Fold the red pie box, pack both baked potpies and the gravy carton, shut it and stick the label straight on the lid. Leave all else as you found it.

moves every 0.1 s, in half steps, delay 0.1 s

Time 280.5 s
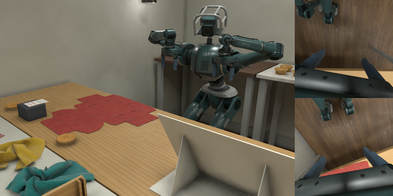C518 R534592687501600499558499418110e513549758 L606594631499600500557501418110e679557637

hold
E490510
E465533
E433563
E408586
E402592
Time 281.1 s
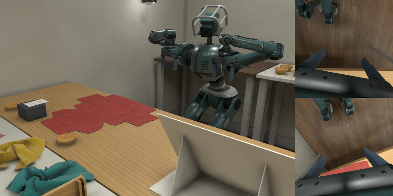C518 R534592687501600499558499418110e513549758 L606594631499600500557501418110e679557637

E418577
E448548
hold
hold
hold
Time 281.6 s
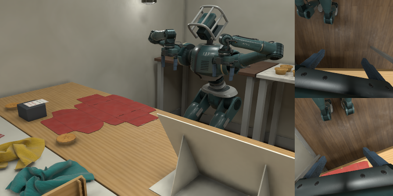C518 R534592687501600499558499418110e513549758 L606594631499600500557501418110e679557637

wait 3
R500498500 L500498500
R500492500e500492500 L500492500e500492500
R500482500e500482500 L500484500e500482500
R500472500e500472500 L500472500e500472500
R500464500e500464500 L500462500e500464500
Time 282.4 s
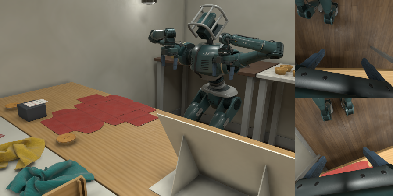C518 R534590687501600499558499418110e513547758 L606592631499600500557501418110e679555637

R500454500e501456498 L500452500e499456502
R500448500e503454500 L500448500e499450502
R500450500e503454500 L500450500e499452502
R500454500e500458500 L500456500e500456500
R500458500e500458500 L500460500e500458500
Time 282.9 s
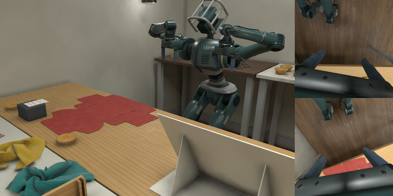C518 R534578687501600499558499418110e514536758 L606580631499600500557501418110e679543637

R500462500e500460500 L500462500e500460500
R500464500e500460500 L500462500e500462500
R500460500e500460500 L500460500e500460500
R500460500e500460500 L500460500e500460500
R500460500e500460500 L500460500e500460500
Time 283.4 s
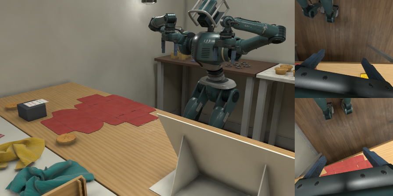C518 R534567687501600499558499418110e514525758 L606569631499600500557501418110e679533637

R500460500e500460500 L500460500e500460500
R500460500e498460499 L500460500e500460500
R500460500e498460499 L500460500e500460500
R500460500e500458500 L500460500e500460500
R500460500e500458500 L500460500e500460500
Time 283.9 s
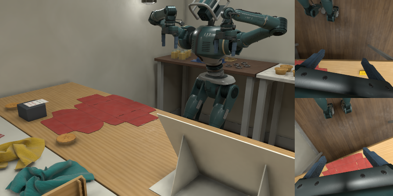C518 R534557687501600499558499418110e513515758 L606559631499600500557501418110e679522637

R500458500e500458500 L500458500e500458500
R500460500e500460500 L500460500e500458500
R500460500e500460500 L500460500e500460500
R500462500e500460500 L500460500e500462500
R500462500e500462500 L500464500e501462498
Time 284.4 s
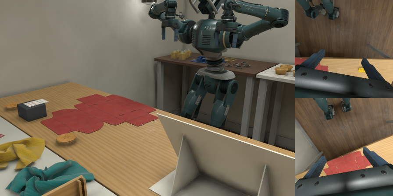C518 R534546687501600499558499418110e513504758 L606548631499600500557501418110e679511637

R500470500e497464500 L500472500e502468497
R500480500e497474500 L500480500e502476497
hold
hold
hold
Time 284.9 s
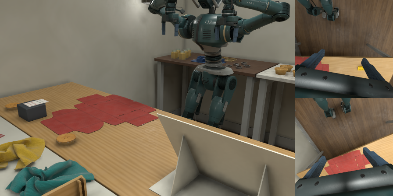C518 R534539687501600499558499418110e513496758 L606541631499600500557501418110e679504637

hold
R500498500
hold
B505498501
B514495504
B525490507
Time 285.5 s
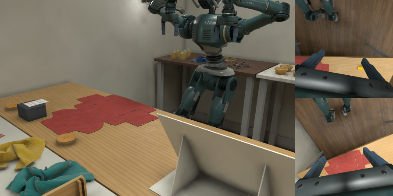C518 R534539686500600499558499418110e512496758 L606541631499600500557501418110e679504637

B534486509
B543483511
B550481513
B557479515
B561477516
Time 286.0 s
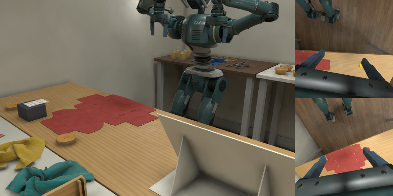C518 R514539677500600499561499421110e493496749 L588541625499600500561501421110e663504634

B563476517
B564475517
B564476517
B562476516
B558478515
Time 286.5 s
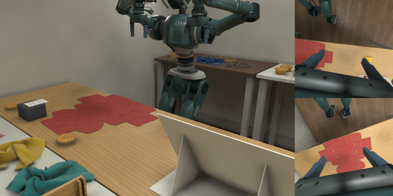C518 R484539661501600499566499425110e459496732 L561541614499600500565501424110e636504628

B552480514
B545483512
B537486510
B527489507
B517493505
